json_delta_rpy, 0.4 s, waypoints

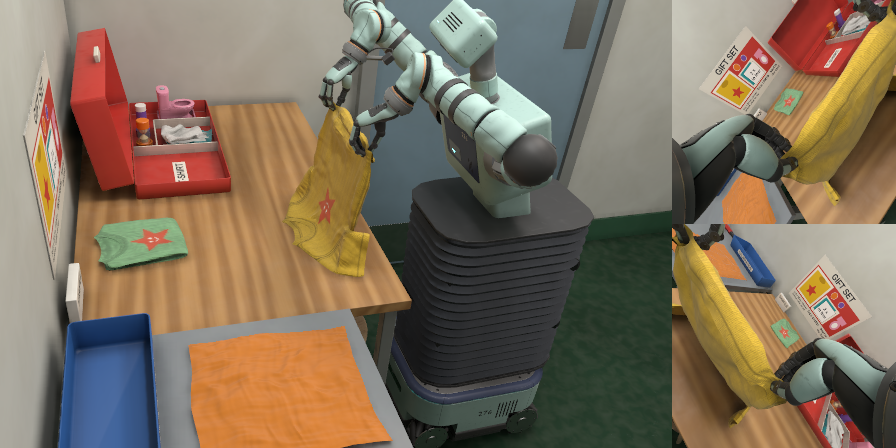R 463 -75 1060, -2 0 -100, 96 27 -2, 1, tips 14 35 103, 17 49 105, 4 49 104. L 464 166 1060, -2 1 -100, -98 22 2, 2, tips 14 -34 103, 18 -48 105, 4 -48 104. Base. Camera 917 1317 1671, -27 -79 -55, -96 28 7

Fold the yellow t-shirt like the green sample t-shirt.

{"right": {"position": {"x": -15.0, "y": -21.9, "z": 50.4}, "rotation": {"roll": -0.3, "pitch": 0.9, "yaw": 0.1}, "grip": 0.00, "thumb": {"thumb_x": 0.2, "thumb_y": 8.1, "thumb_z": -3.0}, "index": {"index_x": -0.2, "index_y": -8.0, "index_z": -3.0}, "middle": {"middle_x": 0.1, "middle_y": -2.3, "middle_z": -1.0}}, "left": {"position": {"x": -15.3, "y": -22.2, "z": 50.5}, "rotation": {"roll": 0.3, "pitch": 1.4, "yaw": 0.0}, "grip": 0.00, "thumb": {"thumb_x": -0.4, "thumb_y": -8.2, "thumb_z": -3.1}, "index": {"index_x": -0.9, "index_y": 7.7, "index_z": -3.0}, "middle": {"middle_x": 0.1, "middle_y": 2.7, "middle_z": -1.1}}, "base": {"forward": 0.0, "left": -0.1, "turn_left": 0.0}}
